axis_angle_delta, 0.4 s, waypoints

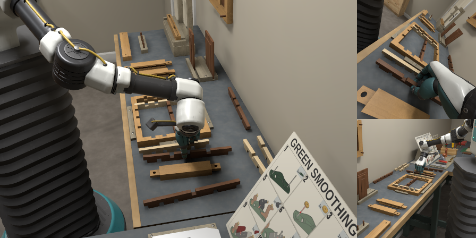R 264 -587 24, 0 -1 -100, 55 84 -1, 0, tips 15 35 124, 16 58 125, 7 43 73, -10 40 65, -21 39 59. Base. Camera -342 -1369 797, 50 67 -55, 77 -63 -5

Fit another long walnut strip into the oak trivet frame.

position: 0.1 0.0 0.7; gripper: 0.0; thumb: 0.1 1.2 -0.4; index: 0.2 -1.2 -0.4; middle: 0.0 0.0 -0.4; ring: 0.0 0.0 -0.4; little: 0.1 0.1 -0.4
base: 0.0 0.0 0.0
